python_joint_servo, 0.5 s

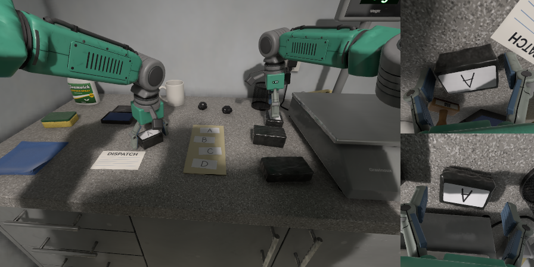R joints 110 25 57 45 -69 -93 128, 670 -403 214, -7 -16 -98, 91 -41 0, 98. L joints 121 -8 39 61 -43 -64 76, 630 34 174, 15 8 -98, -50 87 0, 93. Torso joints 232. Base. Head -12 33. Camera 132 -21 505, 82 -17 -55, -21 -98 0
right.servo_j([1.922, 0.438, 0.999, 0.786, -1.199, -1.621, 2.237])
right.gripper.move(0.098)
left.servo_j([2.106, -0.136, 0.685, 1.072, -0.744, -1.122, 1.324])
left.gripper.move(0.093)
torso.move(0.232)
base.move(0.000, 0.000, 0.000)
head.move(-0.208, 0.576)

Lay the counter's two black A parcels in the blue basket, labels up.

right.servo_j([1.915, 0.455, 0.989, 0.820, -1.198, -1.597, 2.261])
left.servo_j([2.105, -0.137, 0.685, 1.071, -0.744, -1.122, 1.324])
